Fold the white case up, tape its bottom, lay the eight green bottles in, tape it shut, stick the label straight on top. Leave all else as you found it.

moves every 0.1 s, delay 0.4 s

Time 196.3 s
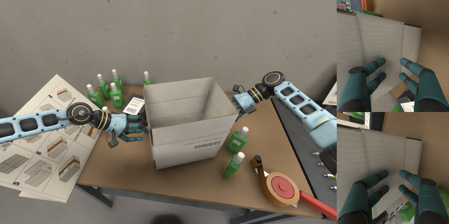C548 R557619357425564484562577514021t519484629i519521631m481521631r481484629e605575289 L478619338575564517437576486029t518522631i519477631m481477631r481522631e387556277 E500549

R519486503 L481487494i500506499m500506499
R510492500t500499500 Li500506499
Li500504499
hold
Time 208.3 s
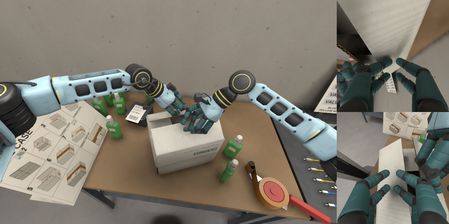C548 R522609337438577485477501597012t519486631i519514631m481509629r481486631e605579287 L515609358562577515477499597007t518514631i519491629m481487631r481514631e419554305 E500549

L498509497i500490503
R500504499
R500502499m500506502 Li500494502
Rm500505502 Li500495502
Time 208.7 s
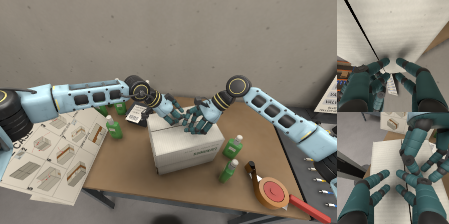C548 R524616340438577485478500597012t519486631i519514631m481516631r481486631e603581287 L514616354563577515477500597014t518514631i519484631m481487631r481514631e418556304 E500549

Rm500504502
Rm500503502 Li500496501
Rm500503501r500500499 Li500497501
R501499499t500494500i500505500m500508501r500494499 L499499501
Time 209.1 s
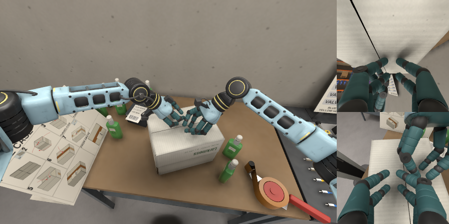C548 R524617341438577486478500598012t519486631i519514631m481518632r481486631e603581287 L513617354563577515477500597015t518514631i519483632m481487631r481514631e417557304 E500549

R505485498t500482500i500517500m500522499r500482499 L495485501i500498501
R511466498i500517500m500525499r500483500 L488466502
R520443495m500523498 L478444503i500500501
R530432493m500513498 L471433504i500501500
R547444492499502496500m500500499 L477447503i500502499
R562467495498505493500m500492500 L487470501i500503499
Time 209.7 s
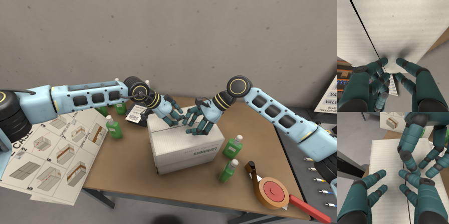C548 R525614341438577486478500597033t519475632i519523631m481527632r481476631e604581287 L513614354562577515477500597016t518514631i519482632m481487631r481514631e417556303 E500549

R573490498498507490500m500490501 L497491500500501500500i500503499
R577504501498508490500 Li500502499
R577514501498508490500
R575521501498508490500m500498500
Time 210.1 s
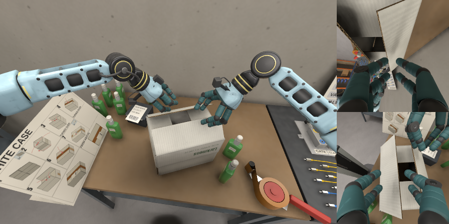C548 R540594339440579488481501598048t519468631i519532631m481540630r481468631e613572284 L505595355562577515477500597014t518514631i519484632m481487631r481514631e410548300 E500549

R573526500499508490500
R571530500499508490500
R569534501500508490500 L498499499
R567537502500508490500e507497488
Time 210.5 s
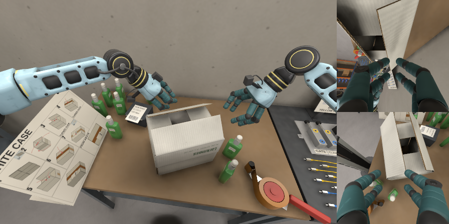C548 R566598340448585491491505599048t519468631i519532631m481533631r481468631e620567274 L504594355562577514477500597012t518514631i519486631m481487631r481514631e409548300 E500549

R565541502500508490500e505498492 Le501497501
R564543502500509489500
R560547502501510489500
R557551502501511488500
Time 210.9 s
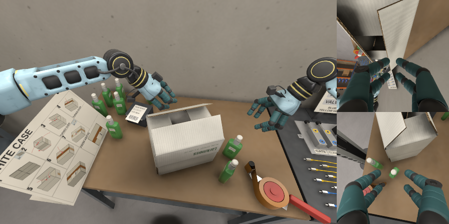C548 R587607342455589495499506600048t519468631i519532631m481533631r481468631e623566269 L504594355562577515477500597012t518514631i519486631m481487631r481514631e409548300 E500549

R549557503502513486500
R540558503502514485500
R525542502502511488500
R512521500502506493500
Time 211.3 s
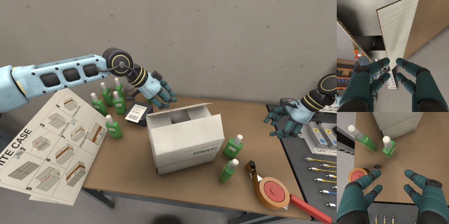C548 R612624343466594499512505599048t519468631i519532631m481532631r481468631e624566267 L504593355562577515477500597012t518514631i519486631m481487631r481514631e409546300 E500549

R503505499
hold
hold
hold
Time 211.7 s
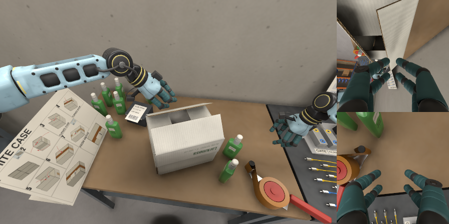C548 R623640345479598504525501597048t519468631i519532631m481532631r481468631e622570268 L504593355562577515477500597012t518514631i519486631m481487631r481514631e409546300 E500549

hold
R498499500
R497499500 L498500499
hold
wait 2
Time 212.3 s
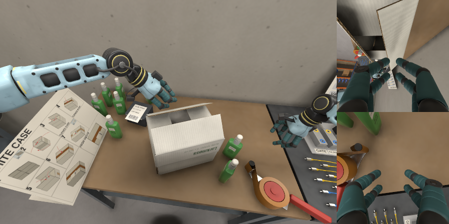C548 R623641345480598505526500597048t519468631i519532631m481532631r481468631e623570267 L504593355562577514477500597012t518514631i519486631m481487631r481514631e409546300 E500549

R499499499
hold
B499502496
B497508484
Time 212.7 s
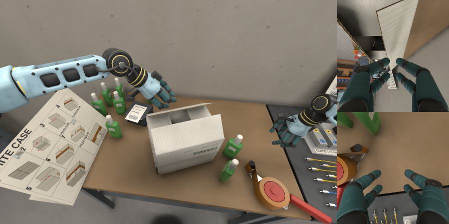C548 R623641345480598505526500597048t519468631i519532631m481532631r481468631e623570268 L504594356562577515477500597012t518514631i519486631m481487631r481514631e409546300 E500549

B495517468
B493525451
B491532439
B490536431
B490538428
B491537430
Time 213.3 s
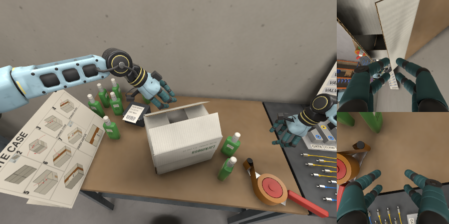C548 R622641345480598505526500597048t519468631i519532631m481532631r481468631e621570264 L503594355562577514477500597012t518514631i519486631m481487631r481514631e408546300 E500549

B491533437
B493527448
B495519463
B497510481
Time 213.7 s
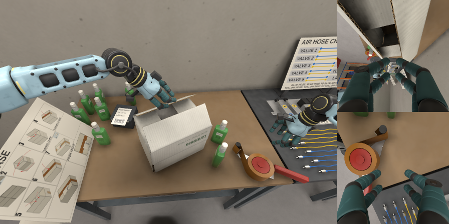C548 R623640345480598505526500597048t519468631i519532631m481532631r481468631e623570268 L504593356563577515477500597012t518514631i519486631m481487631r481514631e409546300 E500549

hold
hold
hold
hold
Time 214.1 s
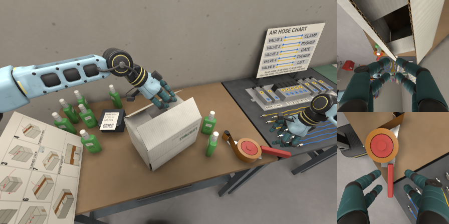C548 R623640345480598505526500597048t519468631i519532631m481532631r481468631e623570268 L504594356563577515477500597012t518514631i519486631m481487631r481514631e410546301 E500549

hold
R497515498
R498529499
R499530500
